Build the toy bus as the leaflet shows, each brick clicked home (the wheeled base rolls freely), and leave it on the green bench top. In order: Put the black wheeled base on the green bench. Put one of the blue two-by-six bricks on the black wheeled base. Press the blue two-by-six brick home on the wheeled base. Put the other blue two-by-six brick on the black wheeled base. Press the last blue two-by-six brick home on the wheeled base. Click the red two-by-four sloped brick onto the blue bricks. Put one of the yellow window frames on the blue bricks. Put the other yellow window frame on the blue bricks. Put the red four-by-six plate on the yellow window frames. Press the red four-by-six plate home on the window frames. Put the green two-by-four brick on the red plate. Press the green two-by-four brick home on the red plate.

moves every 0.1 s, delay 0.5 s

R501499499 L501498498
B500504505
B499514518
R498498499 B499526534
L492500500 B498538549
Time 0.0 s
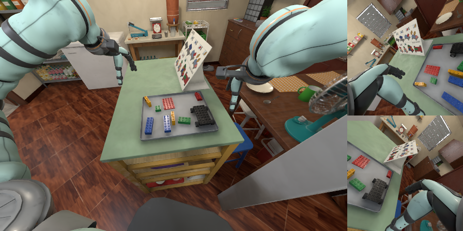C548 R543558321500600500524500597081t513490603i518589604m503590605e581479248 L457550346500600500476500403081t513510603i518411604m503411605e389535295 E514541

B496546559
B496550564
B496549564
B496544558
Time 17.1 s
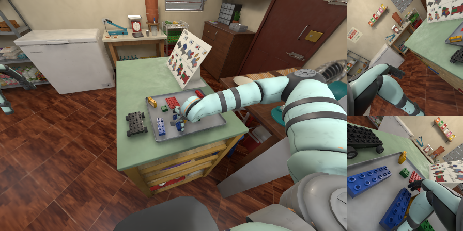C549 R510613342500600500470500595081t513479598i518600598m503600599e587542316 L404550308500600500528500404081t513510603i518411604m503411605e370535230 E483541

Rt500504503i500494504m500496503
hold
Rt500503502i500494503m500496503
Ri500493504m500495503
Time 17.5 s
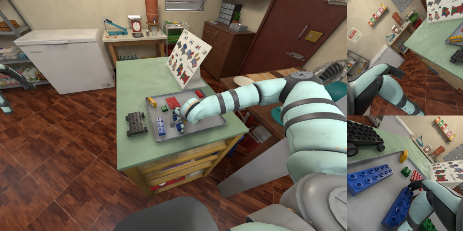C549 R510614342500600501470499595081t513479598i518600598m503600599e587543316 L404550308500600500528500404081t513510603i518411604m503411605e370535230 E483541

R501499499t500504502i500493503m500495503
Rt500502501i500499500m500495503
R501499499499500500500m500495502
Rm500495501
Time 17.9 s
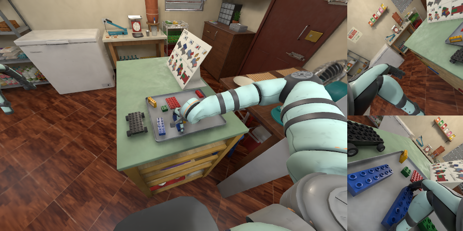C549 R510614342500600501470499595081t513483600i518595602m503597601e587543316 L404550308500600500528500404081t513510603i518411604m503411605e370535230 E483541

Rt500507502i500498501m500499500
Rt500511504i500495502m500498500
Rt500514505i500492503m500496501
Ri500491503m500494501
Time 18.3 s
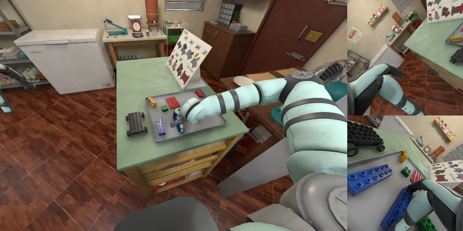C548 R510614342500600500470500595081t512483601i518592603m503591605e587543316 L404550308500600500528500404081t513510603i518411604m503411605e370535230 E483541

hold
R500500500m500495501
Rt500514504
hold
R500499499
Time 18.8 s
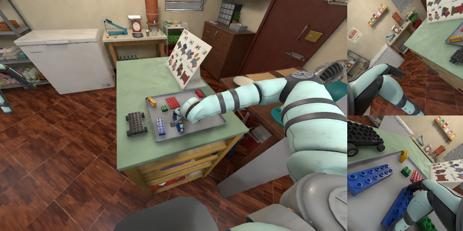C548 R510614342500600500470500595081t513485601i518592603m503591605e587542316 L404550308500600500528500404081t513510603i518411604m503411605e370535230 E483541

R500495499
R499488498e498491500
R492479497
R482474496
R469477494
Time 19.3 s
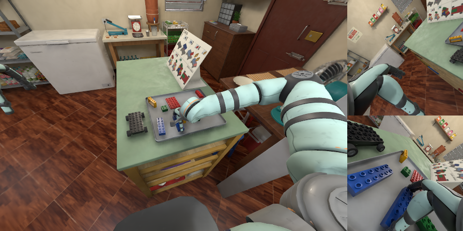C548 R510614342500600499470501595081t512485601i518591603m503590605e587542316 L404550308500600500528500404081t513510603i518411604m503411605e370535230 E483541

R459483493499500500500
R452489492
R449493492
R448494491e448499506
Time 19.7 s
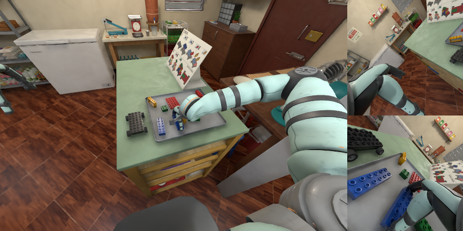C549 R508609342500600500470500595081t512485602i518591603m503591605e586539316 L404550308500600500528500404081t513510603i518411604m503411605e370535230 E483541

R448494490500499501500e448500502
R450495491e451501498
R454496492
R463500493
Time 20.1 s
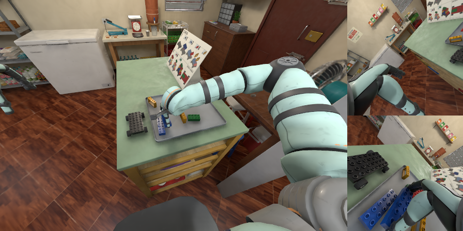C549 R491602339500600499470501595081t512485602i518591603m503591605e570536321 L404550308500600500528500404081t513510603i518411604m503411605e370535230 E483541

R473505495
R486506498
R496505499
R500502499
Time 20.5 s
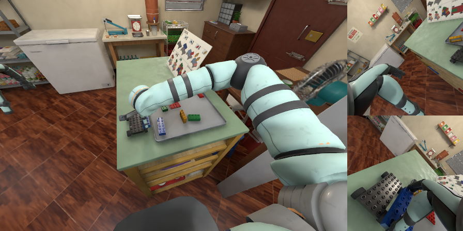C549 R468601336501600498469502595081t512485602i518591603m503591605e548535322 L404550308500600500528500404081t513510603i518411604m503411605e370535230 E483541

hold
Rt500512503i499492502
hold
hold
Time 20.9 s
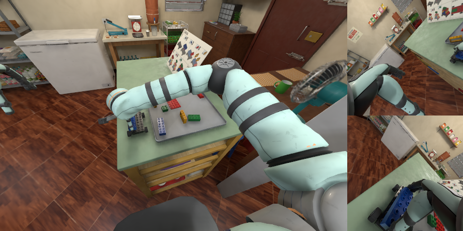C548 R455602334500600498469502595081t512485602i518591603m503591605e535538320 L404550308500600500528500404081t513510603i518411604m503411605e371535230 E483541

R502500500
R502502500
R502503500501500501500
R502504500
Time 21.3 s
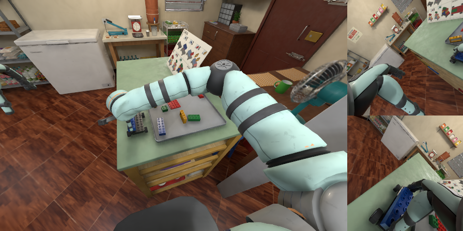C548 R455603334500600498469501595081t512485602i518591603m503591605e535539320 L404550308500600500528500404081t513510603i518411604m503411605e370535230 E483541

R502504499
R502504499
R501502499
R501500499t499510503i500491503m500494501
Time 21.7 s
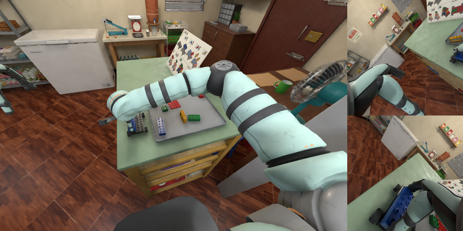C548 R455604334500600499469501595081t513486602i517592603m503591605e535539320 L404550308500600500528500404081t513510603i518411604m503411605e370535230 E483541

R501500499
hold
hold
hold
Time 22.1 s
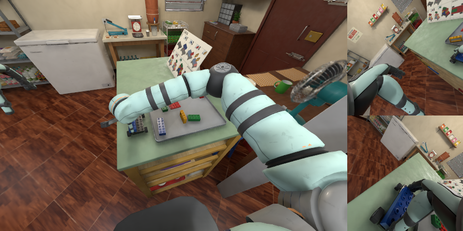C548 R455607334499600499469500595081t513486602i518592603m503591605e535541320 L404550308500600500528500404081t513510603i518411604m503411605e370535230 E483541

hold
R501499499
hold
hold
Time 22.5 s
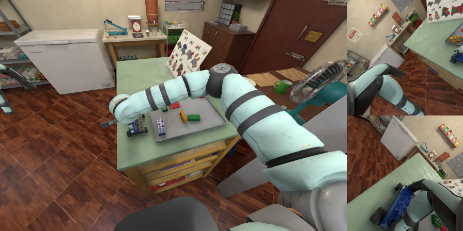C548 R455607334499600499469500595081t512484601i518591603m503590605e535541320 L404550308500600500528500404081t513510603i518411604m503411605e370535230 E483541

hold
Rt500507502i500496501m500498500
Rt500501500i500499500m500499500
Rt500499500i500501500m500501500
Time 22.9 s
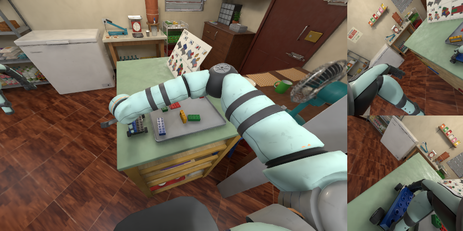C548 R455607334499600499469500595081t512484601i518590603m503590605e535541320 L404550308500600500528500404081t513510603i518411604m503411605e370535230 E483541

Rt500497498i500501499m500501499
Rt500498499i500501499m500502499
Rt500498498i500502498m500503498
Rt498495497i500506497m500507496
